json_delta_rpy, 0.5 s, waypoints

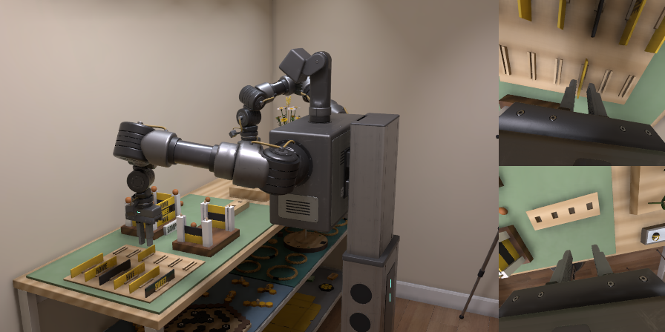R 455 -335 190, 0 0 -100, -1 -100 0, 37. L 562 192 71, 0 0 -100, 100 -1 0, 21. Base. Camera -464 1445 727, 44 -86 -25, -89 -45 -2

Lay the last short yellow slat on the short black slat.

{"right": {"position": {"x": 0.0, "y": 0.3, "z": 0.1}}, "left": {"position": {"x": 0.1, "y": -0.2, "z": -31.5}, "rotation": {"roll": 0.0, "pitch": 0.0, "yaw": -0.4}}}
